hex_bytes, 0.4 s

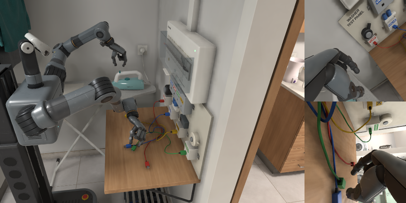R -66 771 896, -28 72 -63, 81 -18 -56, 18, tips 17 22 123, 26 70 125, 6 44 75, -13 40 67. L -191 498 1328, -5 100 6, -98 -4 -18, 18, tips 16 -23 124, 26 -71 125, 6 -43 75, -13 -40 67. Base. Camera 815, 2 50 87, 100 -3 0

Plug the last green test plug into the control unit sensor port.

8A47FC8F080982A7F9CF3800800800800800800800800800800800800800800800800800800CFE800800800800800800800800800800800800800800800
